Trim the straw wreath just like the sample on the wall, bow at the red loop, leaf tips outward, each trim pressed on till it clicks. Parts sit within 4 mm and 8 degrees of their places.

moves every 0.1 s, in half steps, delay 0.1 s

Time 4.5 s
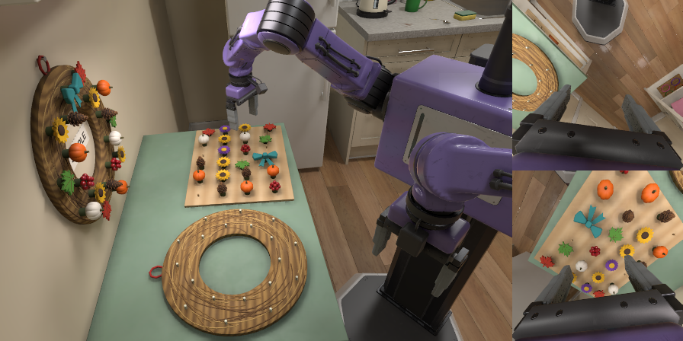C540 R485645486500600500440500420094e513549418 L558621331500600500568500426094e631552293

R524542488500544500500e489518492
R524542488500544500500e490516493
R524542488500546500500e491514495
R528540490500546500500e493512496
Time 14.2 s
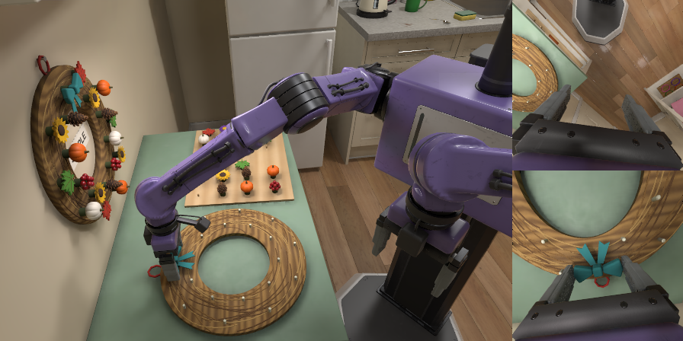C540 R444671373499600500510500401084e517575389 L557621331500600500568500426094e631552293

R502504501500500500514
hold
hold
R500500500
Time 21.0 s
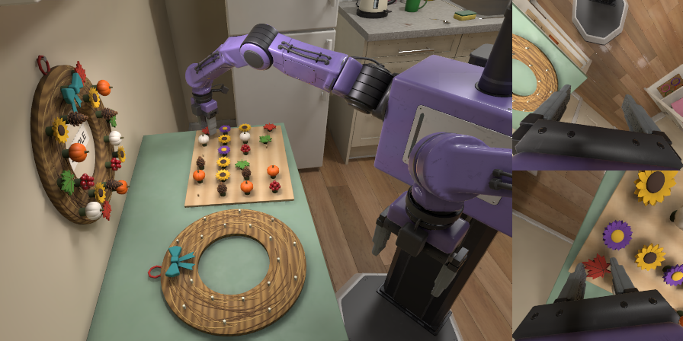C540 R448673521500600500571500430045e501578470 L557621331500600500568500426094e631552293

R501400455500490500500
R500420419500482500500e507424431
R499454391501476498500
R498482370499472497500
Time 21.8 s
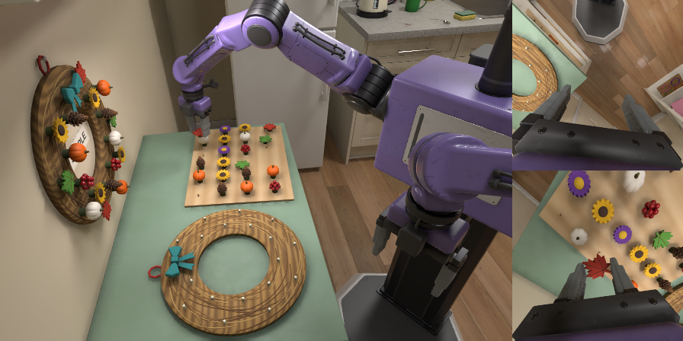C540 R446656487500600501587501451045e504556448 L557621331500600500568500426094e631552293

R499500364498470499500
R499502364500470500500
R499500364500470500500
R498500366500472500500
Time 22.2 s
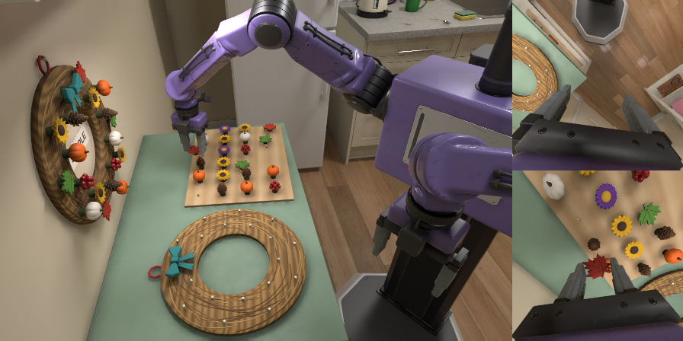C540 R446656462500600500595501468045e507552434 L557621331500600500568500426094e631551293

R498500366498472499500e517496437
R498500366498472499500
R498500366498470499500
R498500366500470500500
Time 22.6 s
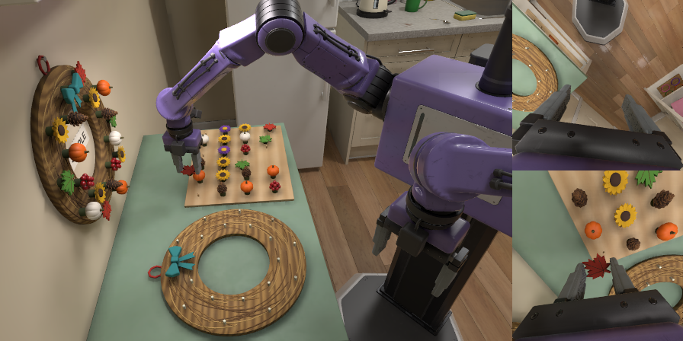C540 R445656438500600500599500485045e510551422 L558621331500600500568500426094e631551293

R497500368500472500500
R498502366500472500500
R498506366498472499500e510524447
R498508366498470499500e510528447
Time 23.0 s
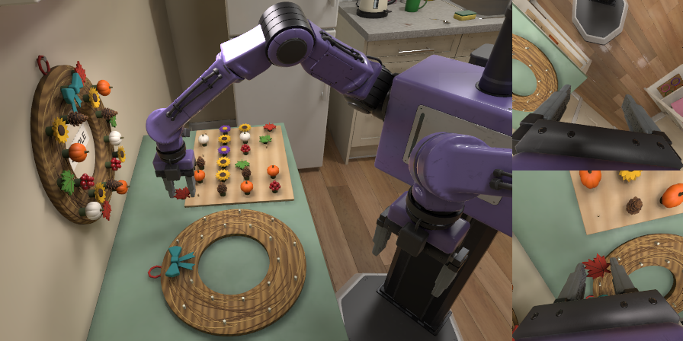C540 R444656413500600501600500504045e512552413 L558621331500600500568500426094e631551293

R498510370498472499500
R499508391500476500500
R501504417499482502500
R500502453
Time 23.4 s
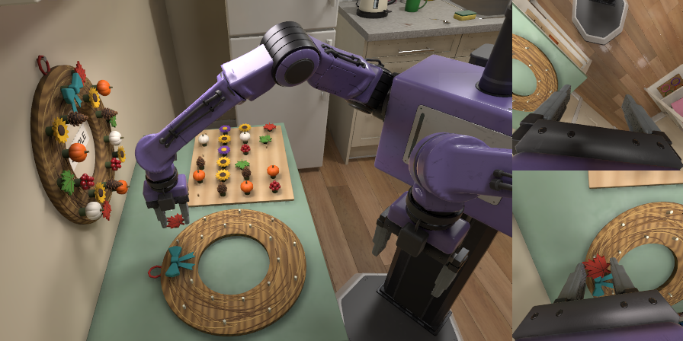C540 R443658391500600501598499520045e513558403 L557621331500600500568500426094e631551293

R500500479497496501500
R498500495498498499500
hold
hold
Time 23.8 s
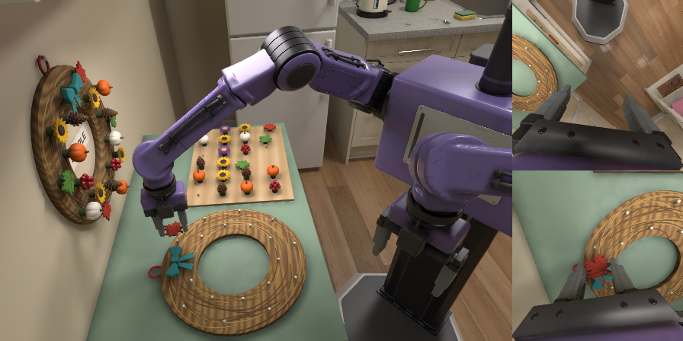C540 R443658387500600500597500524045e514559402 L558621331500600500568500426094e631551293

hold
hold
R495502518503502495500
R490510531505502491500
R490536528505502491500
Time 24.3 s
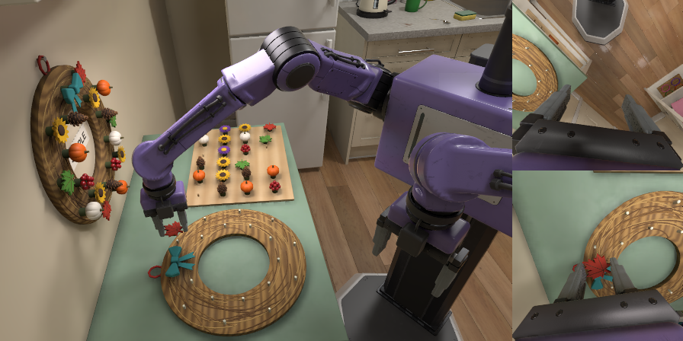C540 R443658387501600500597499524045e513560402 L558621331500600500568500426094e631551293

R494562515
R498566504
R500554500
R500538500
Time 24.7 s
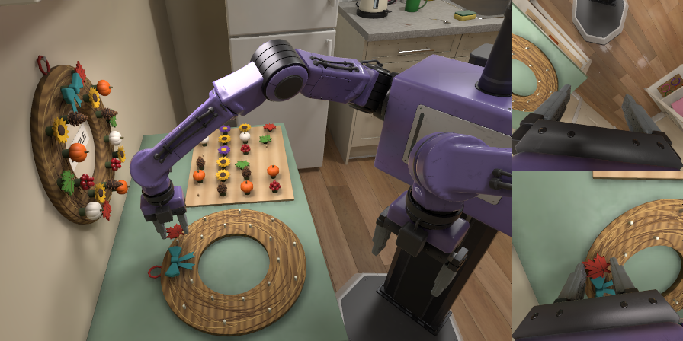C540 R442667391505600502597494523045e508566403 L557621331500600500568500426094e631551293

R502530501
R502522501e497516494
R500512500e501508494
R500508500500500500500e501506494
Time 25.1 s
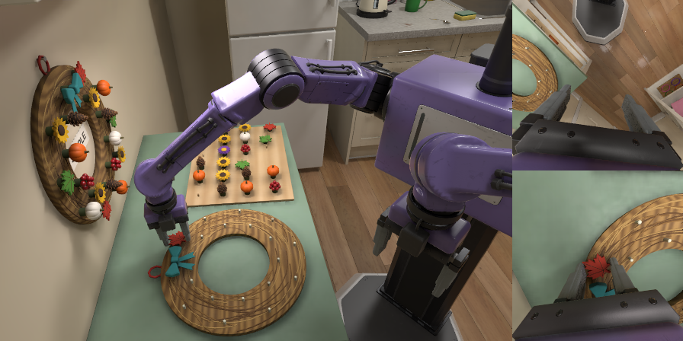C540 R442673391505600502597495523045e507570403 L558621331500600500568500426094e631551293

hold
hold
hold
R499500502
R499496502
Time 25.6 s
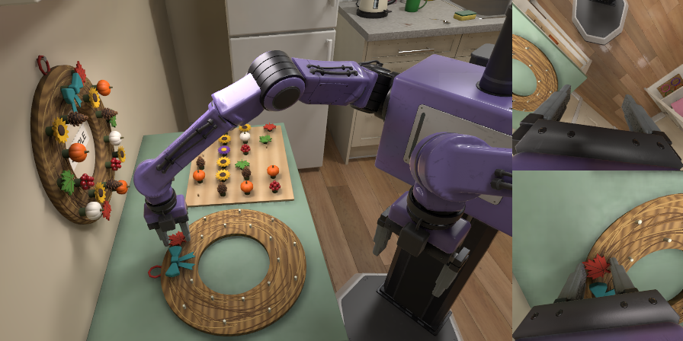C540 R442673391505600502597494523045e507570402 L558621331500600500568500426094e631551293

R500494500
hold
hold
hold
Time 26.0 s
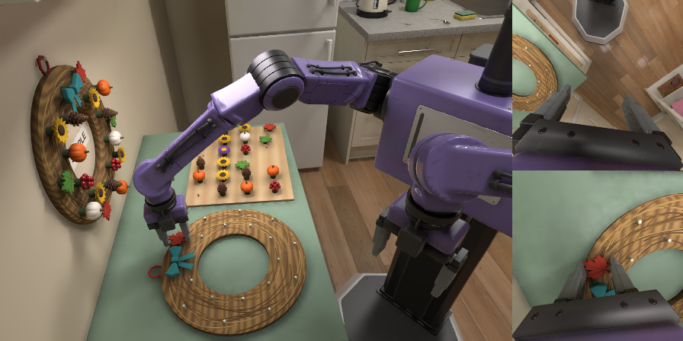C540 R442673391505600502597494523045e507570402 L557621331500600500568500426094e631551293

hold
hold
R500498500
R499500502500500500514
R499502502500500500513
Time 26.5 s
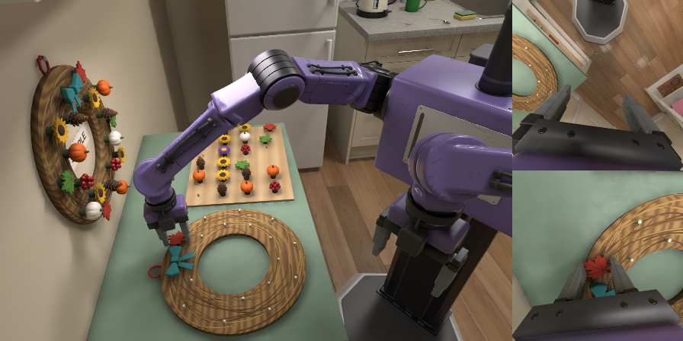C540 R442672391505600502597494523045e507570402 L557621331500600500568500426094e631551293

hold
hold
hold
hold
R504460505
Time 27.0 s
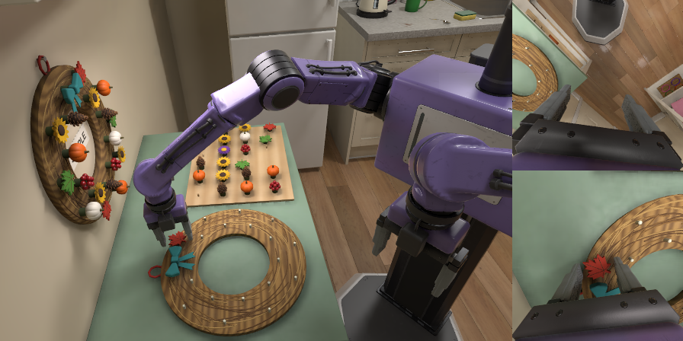C540 R442673391505600502597494523058e507570403 L557621331500600500568500426094e631551293

R508424515500502500500
R518412548499512502500
R531432584499526502500e533424527
R541462612499536502500
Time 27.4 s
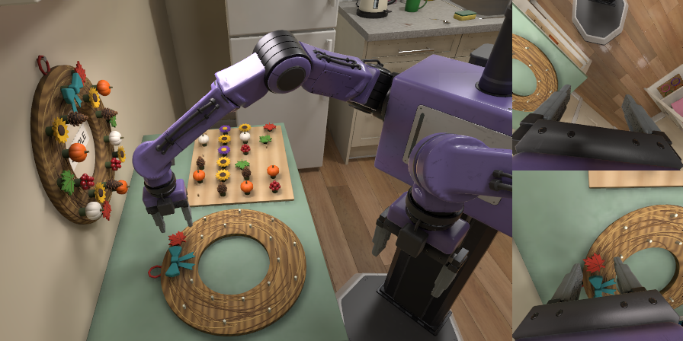C540 R444661396504600501598495519058e510562404 L558621331500600500568500426094e631551293

R544484623499540502500
R546498628501542503500
R546502628501542503500e512462538
R546508628502544501500e506472537
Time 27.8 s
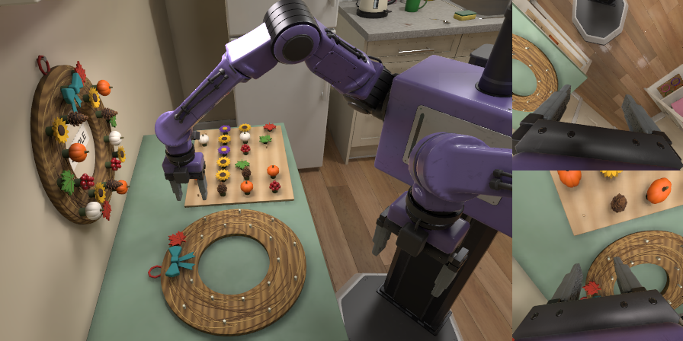C540 R452658418502600500600498493058e515550411 L557621331500600500568500426094e631552293

R547514626502544501500e499480540
R547522626502544501500e492486545
R544524623501542503500e488492548
R539520611501536503500
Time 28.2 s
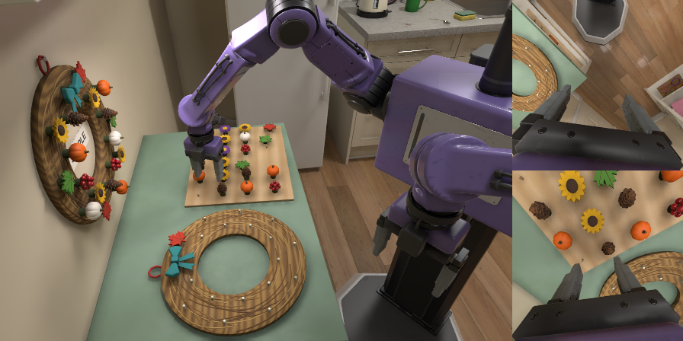C540 R461661441501600500594499466058e515546419 L558621331500600500568500426094e631552293

R532514589501530503500
R520506556502518501500
R511502526
hold
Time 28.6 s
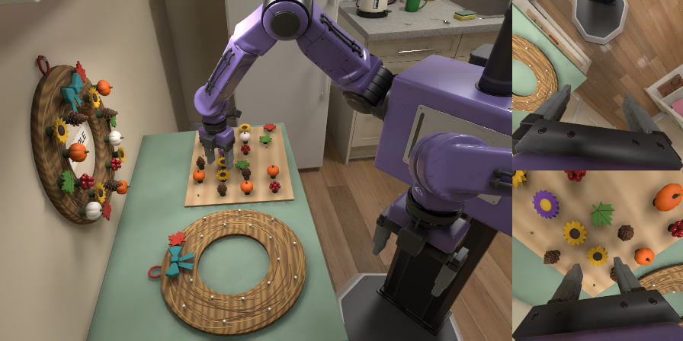C540 R466663456500600499587500451058e514545427 L558621331500600500568500426094e631552293

hold
hold
hold
hold
R501526498
